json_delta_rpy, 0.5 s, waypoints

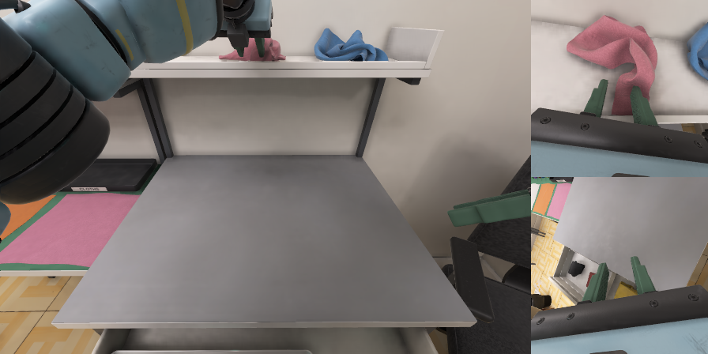R 450 -265 329, 37 60 -71, 57 -75 -34, 36. L 806 32 481, 78 -13 -61, -17 -99 0, 36. Base. Head 0 36. Camera 244 0 538, 81 0 -59, 0 -100 0

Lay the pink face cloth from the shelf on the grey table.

{"right": {"position": {"x": -0.1, "y": 0.1, "z": 0.1}}, "left": {"position": {"x": 0.6, "y": 0.2, "z": -14.0}, "rotation": {"roll": 0.0, "pitch": -0.1, "yaw": 0.0}}, "head": {"pan": 0.0, "tilt": 0.1}}
